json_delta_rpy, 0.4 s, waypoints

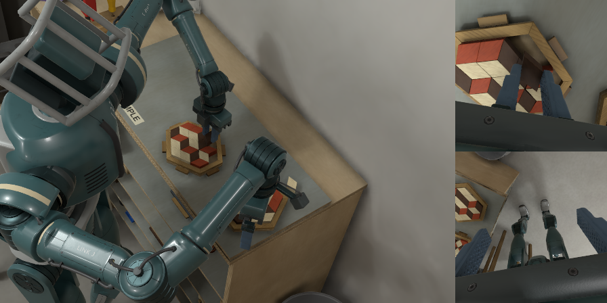R 476 -69 396, 0 0 -100, 0 -100 0, 110. L 271 392 78, 0 1 -100, 86 -50 -1, 26. Base. Camera 532 -825 1527, -10 63 -77, 96 26 8

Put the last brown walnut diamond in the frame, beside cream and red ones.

{"left": {"position": {"x": 26.2, "y": -43.8, "z": -4.1}, "rotation": {"roll": -0.1, "pitch": 0.1, "yaw": -9.6}, "grip": 0.19}}
